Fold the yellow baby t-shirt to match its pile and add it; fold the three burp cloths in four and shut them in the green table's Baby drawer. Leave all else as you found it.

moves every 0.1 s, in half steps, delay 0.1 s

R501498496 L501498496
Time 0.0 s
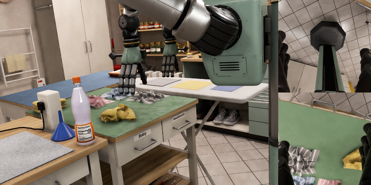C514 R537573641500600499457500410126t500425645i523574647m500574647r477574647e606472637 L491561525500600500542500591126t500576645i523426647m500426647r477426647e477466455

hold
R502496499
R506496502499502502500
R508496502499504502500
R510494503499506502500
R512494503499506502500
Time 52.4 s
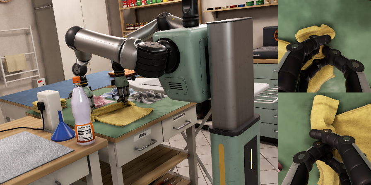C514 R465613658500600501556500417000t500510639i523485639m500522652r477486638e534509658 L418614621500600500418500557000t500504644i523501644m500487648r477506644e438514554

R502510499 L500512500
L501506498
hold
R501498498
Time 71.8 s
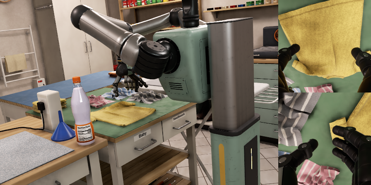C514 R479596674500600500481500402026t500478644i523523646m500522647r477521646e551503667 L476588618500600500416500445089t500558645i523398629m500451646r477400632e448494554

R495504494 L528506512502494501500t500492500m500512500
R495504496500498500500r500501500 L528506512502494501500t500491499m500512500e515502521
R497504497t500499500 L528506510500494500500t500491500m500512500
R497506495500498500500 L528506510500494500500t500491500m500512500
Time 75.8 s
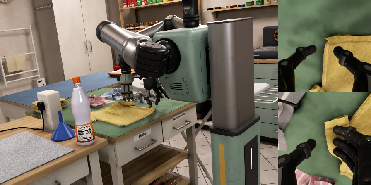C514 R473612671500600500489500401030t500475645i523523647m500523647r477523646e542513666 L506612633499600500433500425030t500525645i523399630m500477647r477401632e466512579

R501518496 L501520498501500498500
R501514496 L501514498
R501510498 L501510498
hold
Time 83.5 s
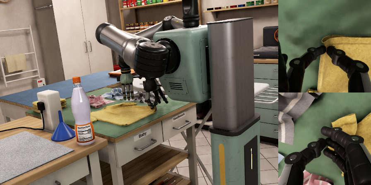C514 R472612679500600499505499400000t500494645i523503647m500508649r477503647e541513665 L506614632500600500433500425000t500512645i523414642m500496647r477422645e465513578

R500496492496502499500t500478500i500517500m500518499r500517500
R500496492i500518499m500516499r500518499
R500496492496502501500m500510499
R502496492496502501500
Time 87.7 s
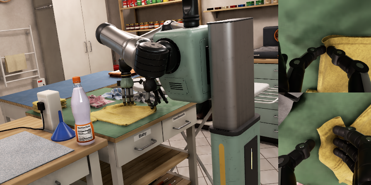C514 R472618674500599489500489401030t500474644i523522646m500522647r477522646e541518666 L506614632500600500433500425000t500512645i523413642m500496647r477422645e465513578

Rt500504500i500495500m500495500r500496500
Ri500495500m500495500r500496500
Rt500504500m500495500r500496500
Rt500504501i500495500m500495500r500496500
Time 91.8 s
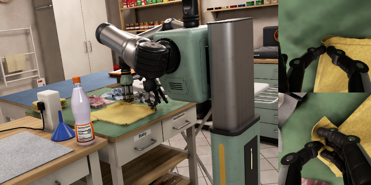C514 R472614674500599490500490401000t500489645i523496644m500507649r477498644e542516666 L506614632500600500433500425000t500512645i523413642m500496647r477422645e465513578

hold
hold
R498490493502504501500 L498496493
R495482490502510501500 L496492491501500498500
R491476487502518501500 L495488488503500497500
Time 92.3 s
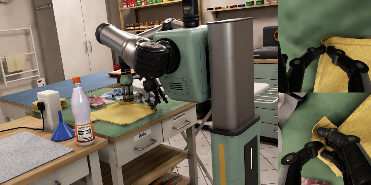C514 R471613674499600490498490401000t500489645i523496644m500507649r477498644e542515666 L506613632500600500433500425000t500512645i523413642m500496647r477422645e463512577

R488474484502522499500 L493486488506500495500
R487472482504524499500 L491486487
R485474479504524499500 L492488485503502497500
R487478482502524499500 L492490485504502495500
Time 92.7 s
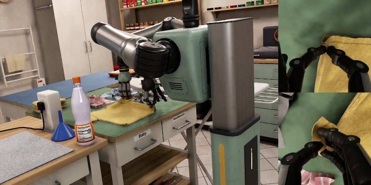C514 R469607671498600493481492402000t500489645i523496644m500507649r477498644e541513665 L504611630503600503433504425000t500512645i523413642m500496647r477422645e459511574

R487482482502524499500 L491492487506500495500
R483484479504524499500 L492494485506500495500
R482484476504524499500e478488481 L490494485506500495500
R482484476502524499500e476480476 L490492485504500495500
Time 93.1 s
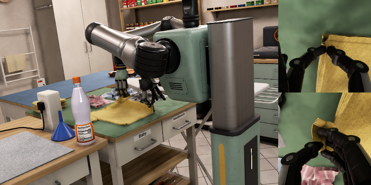C514 R465604667498600495463495407000t500489645i523496644m500507649r477498644e538512662 L502609627506600507433509426000t500512645i523413642m500496647r477422645e453511569

R483484479502524499500 L492492485504500495500
R481486478502524499500 L491494487506500495500
R482490476502524499500e472496475 L489496486506500495500
R482492476505524497500e471490471 L489496486506500495500
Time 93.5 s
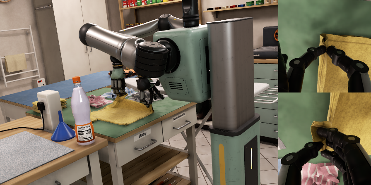C514 R461601663499600497447497415000t500489645i523496644m500507649r477498644e534509658 L500608625510599511434514427000t500512645i523413642m500496647r477422645e447511564

R482492476505524497500e472496473 L490496485506500495500
R483494479502524499500e475504478 L492498485506500495500
R485498479502524501500e475506480 L491500487506500495500
R485502481502524501500e476506481 L493500490504500495500
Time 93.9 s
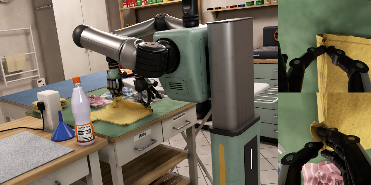C514 R457600659500600500434500425000t500489645i523496644m500507649r477498644e530508654 L498608622513598514434519427000t500512645i523413642m500496647r477422645e444512560

R485504481500524500500e479502479 L493500490504500495500
R485506479500524500500 L493504488506500495500
R485506479499524502500 L491504487506500495500
R485508479499524502500 L493504488506500495500
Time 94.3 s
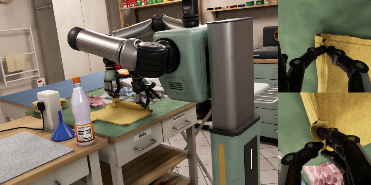C514 R453601654500600501420501441000t500490645i523496644m500508649r477498644e525509650 L496609620517597518435525428000t500512645i523413642m500496647r477422645e438514553

R487510482500524500500 L493504490505500497500
R487510482500524500500 L493504490506500495500
R487510482500524500500 L493504490506500495500
R487514482500524500500e479512479 L493506490506500495500
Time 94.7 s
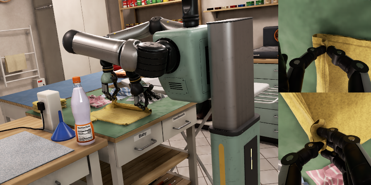C514 R450603651500600500411500454000t500490644i523496644m500508649r477498644e522512648 L494610618520596521436529429000t500512645i523413642m500496647r477422645e435516549

R487516482500524500500e481508478 L493508490
R488516484500524500500e481514480 L495508490503500497500e487506480
R490520485500524500500 L495510490506500495500
R490520485499522502500 L494510492
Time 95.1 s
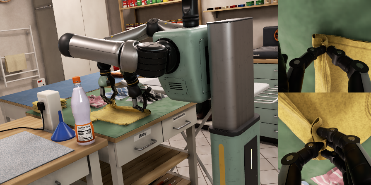C514 R446607647501600500404501472000t500490644i523496644m500508649r477498644e519514644 L492611616522594524437533430000t500512645i523413642m500496647r477422645e432518545

R490520485499520502500 L494510492503500497500
R495516490502516501500 L498508493
R498512493502510501500 L499504496502500499500
R499504496500506500500 L501500498
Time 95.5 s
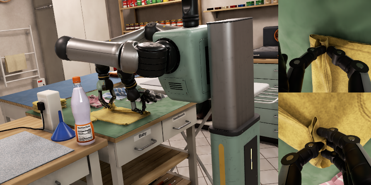C514 R444612644501600500401501488000t500490644i523496644m500508649r477498644e516519642 L491614614525593527438537431000t500512645i523413642m500496647r477422645e429521540

L502500499
hold
hold
hold
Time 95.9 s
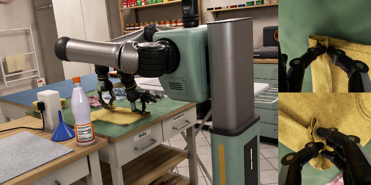C514 R444612644501600500401501489000t500490644i523496644m500508649r477498644e515519642 L491614614525593528438537431000t500512645i523413642m500496647r477422645e429521540

hold
R504498499
L504498501
R504498499
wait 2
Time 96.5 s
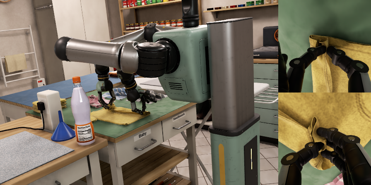C514 R444612644501600500401501489000t500490644i523496644m500508649r477498644e516519642 L491614615525593528438537431000t500512645i523413642m500496647r477422645e430521541

hold
R502504499 L501502498
R502508499 L501504498498498501500
R501510498 L499506498
R501510498499500502500 L501504498498500501500
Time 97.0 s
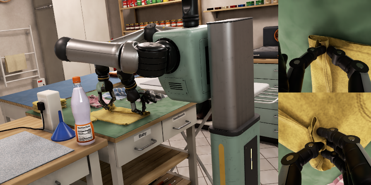C514 R444614644501600500401501489000t500490644i523496644m500508649r477498644e515520642 L491615614524593527438536430000t500512645i523413642m500496647r477422645e430522541

R501508498 L499504496497500503500
R502508499 L501504496
R502504499
hold
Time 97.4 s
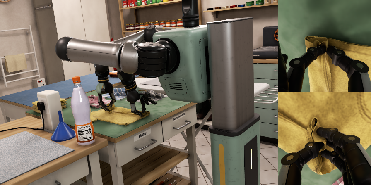C514 R443616643500600500401500489000t500490644i523496644m500508649r477498644e515522642 L490616614523594525438534430000t500512645i523413642m500496647r477422645e430522542

hold
hold
R500498500t500507497i500502501m500489496r500502501 L499498498t500490496i500496497m500515492r500498499
R496498499t500498499i500513502m500501497r500512502 L497498495t500499498i500492494m500501496r500488494
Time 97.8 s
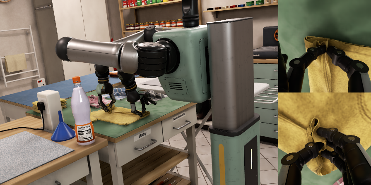C514 R443616644500600500401500489000t500490644i523496644m500508649r477498644e515522642 L490616614523594525438534430000t500512645i523413642m500496647r477422645e430522542

R492498498t500487501i500525503m500513498r500518502 L494496492t500510499i500486489m500485499r500483490
R490498497t500483501i500521502m500514498r500523502 L493496490t500515500i500487490m500480500r500483490
R490496497t500483501i500519501m500517499r500519501 L491496487t500515501m500479501r500488491
R491496495t500490500m500510499 L493494488t500509500m500488500r500490492
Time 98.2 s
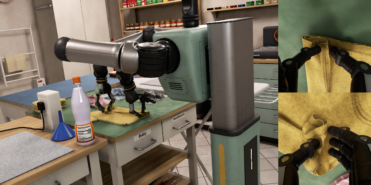C514 R440615643500600500401500489026t500477645i523518647m500520647r477519647e513523638 L488616612523594526438534430026t500523645i523405635m500479647r477404635e429521539

R491498495t500496500m500505500 L493494490i500496497m500496500
R491498495m500501500r500502500 L493494490t500502500
R491496495 L493494490i500496497
R491494495 L493494490i500496496
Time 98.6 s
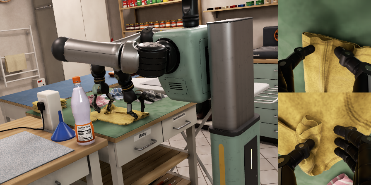C514 R437615642500600500401500489035t500473645i523525647m500525647r477525647e510524634 L486615609523594526438534430034t500527645i523401633m500475647r477398630e428521536

R493492494 L493494490i500496496
R495490494 L495492490499502502500
R499490498 L496492493i500498498
R502490499 L497492495497500503500
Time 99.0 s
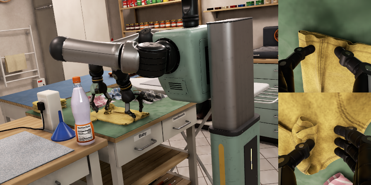C514 R435614641500600500401500489035t500473645i523525647m500525647r477525647e509524631 L484613607523594525437534430034t500527645i523402633m500475647r477398629e427520533

R506490500 L497490495496500505500e508480509
R506490500 L499488498496500505500e506482508
R506488502 L499488498495500503500i500497498e505488506
R506486500 L497490495495500503500
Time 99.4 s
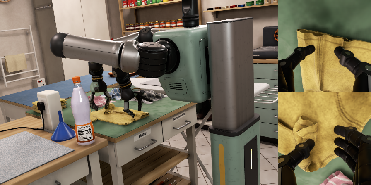C514 R435612642500600500401500489035t500473645i523525647m500525647r477525647e509523631 L483611606520595523436530430034t500527645i523403634m500475647r477398629e428517534

R506486500 L497488495497500503500i500496497
R506484500 L499488498497500503500i500496496
R508484500 L498488499496500505500
R510484501 L498486499494500505500i500497497
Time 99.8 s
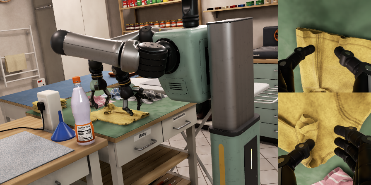C514 R436609642500600500401500489035t500473645i523525647m500525647r477525647e509522631 L482609606518596520435527429034t500527645i523400631m500475647r477398629e429514535

R510482501 L500484500495500503500
R510480501 L500484500497500503500
R510482501 L501486498497500503500
R512484501 L500486500497500503500
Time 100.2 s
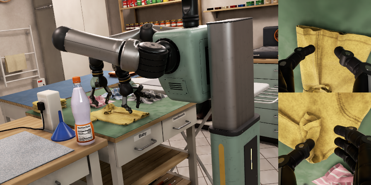C514 R437605642500600500401500489035t500473645i523525647m500525647r477525647e511518633 L481606605515597517435523428034t500527645i523400631m500475647r477398629e430511536

R510486501 L500488500497500503500
R508490500 L502492501
hold
hold
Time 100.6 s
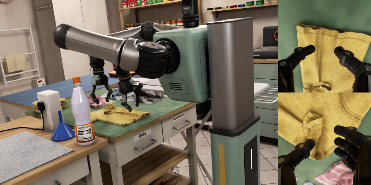C514 R438603643500600500401500489035t500473645i523525647m500525647r477525647e512517634 L481604606514598516434521428034t500527645i523400631m500475647r477398629e431509537

hold
R522488517500496500500e519476520 L486488483497496503500
R543476538500490500500e540456543 L466474467494492505500
R566466552500484500500 L450462458492490506500
R579462556500478500500 L437460453490488507500
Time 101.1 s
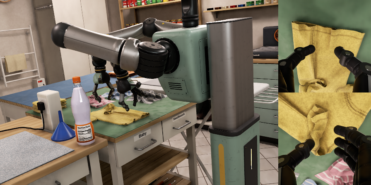C514 R444600648500600500401500484035t500473645i523525647m500525647r477525647e520509643 L475601601511598513437518424034t500527645i523400631m500475647r477398629e430506530

R579464550500476500500 L431460457490486507500
R571470535498476499500 L433466466490486507500e502474463
R556478514500478500500 L438476478490486507500e507476483
R545484496501478498500 L445484488490484505500e511474497
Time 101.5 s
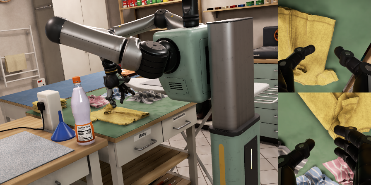C514 R459593658499600500406499467035t500473645i523525647m500525647r477525647e535501655 L460593592505600507444509417034t500527645i523400631m500475647r477398629e430500521

R542490479501478498500 L446490499493482504500e513474504
R543494467500480500500 L445492509495482503500e510486509
R551496454500480500500 L441494518497482503500
R557496446498480499500e534482512 L437496523497482503500
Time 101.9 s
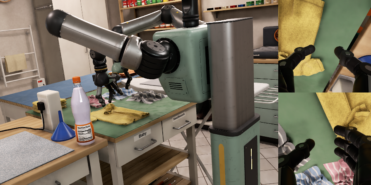C514 R467591654499600500412500453035t500473645i523525647m500525647r477525647e540498658 L449591592503600503454504411034t500527645i523400631m500475647r477398629e432497521

R562496437499480498500 L435498531497482503500
R568496430501480498500 L434498539499482504500
R569498428500482500500 L438496542499484504500
R565498433498484499500 L444496542499486504500
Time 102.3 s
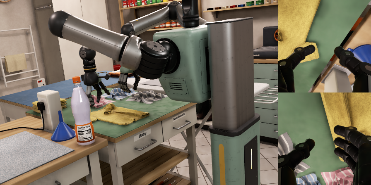C514 R483591638500600501421500439035t500473645i523525647m500525647r477525647e551494662 L433591600501600501469501405034t500527645i523400631m500475647r477398629e433499529

R553498445498486499500 L456498535499488502500e514502546
R537498459500490500500 L469500527499492502500
R519498476 L483498514499496502500
hold
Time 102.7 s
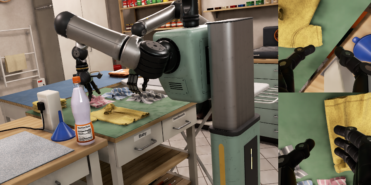C514 R492590628499600500427500432035t500473645i523525647m500525647r477525647e554493663 L424590607500600500476500403034t500527645i523400631m500475647r477398629e435499535

hold
hold
R502500499
hold
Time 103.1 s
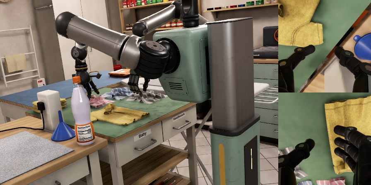C514 R493590628500600500427500432035t500473645i523525647m500525647r477525647e554493663 L423590607500600500476500403034t500527645i523400631m500475647r477398629e435499536

hold
R501500498
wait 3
Rt500498501i500504501m500502501r500504501
Rt500486504i500524503m500514503r500517503
Rt500473504i500545501m500531503r500547500
Rt500460501i500565487m500542500r500560491
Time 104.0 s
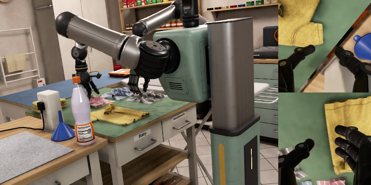C514 R493591628500600500427500432047t500467647i523537650m500532649r477534649e553494663 L423590607500600500476500403034t500527645i523400631m500475647r477398629e435499536

Rt500463497i500556480m500536497r500555484
Rm500522496r500536482
Rt500485496i500515489r500518488
Ri500506495r500509492
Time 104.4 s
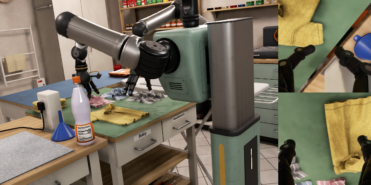C514 R493591627500600500427500432124t500430647i523598633m500572647r477596635e553494663 L423590607500600500476500403034t500527645i523400631m500475647r477398629e435499536

Ri500503497r500504496
R500498494t500502499m500497500r500504496 Lt500499500i500498498m500501500
R494498486t500507500m500494500e484496489
R488500478501498498500t500510500m500491500e475494485 L500500500502498501500
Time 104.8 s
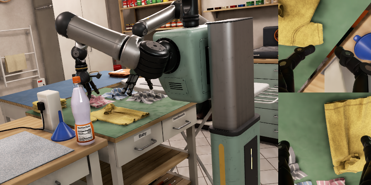C514 R492591627500600500427500432126t500426645i523601631m500573647r477598633e553493663 L423590607500600500476500403034t500527645i523400631m500475647r477398629e435499536

R482500470t500511499m500490499e468498482
R479500465500498500500t500509499m500490499r500504496e466500480 L499500498
R479500465t500508499m500490499 L498502499502498499500
R480500467500498500500t500506500m500489500 L500502500
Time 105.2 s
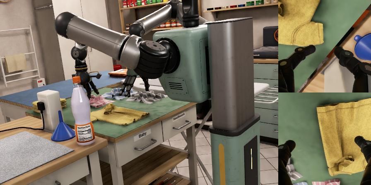C514 R488591620501600500428501431103t500439645i523599632m500559646r477598633e545492658 L423591607500600501477500403032t500526645i523401632m500476647r477398629e435500535

R482500468t500506500m500489500 L500502500500498500500
R482502468500498500500t500506500m500488500 L500504500500498500500
R482502470500498500500t500507500m500488500 L500506500502498501500
R483502472t500508500m500488500 L500506500502498501500
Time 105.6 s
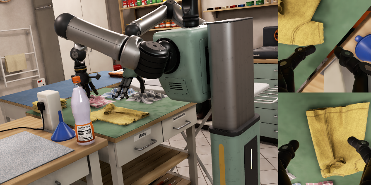C514 R484591614501600501428501430086t500444645i523599632m500548646r477598633e540493654 L422592608500600501478501402032t500526645i523401632m500476647r477398629e434500536

R484502470500498500500t500509500m500488500 L500506500502498501500
R483504472t500509500m500488500 L500506500502498501500
R485504473500498500500t500509500m500488500 L500506500
R484504475t500509500m500490500 L500508500501498498500
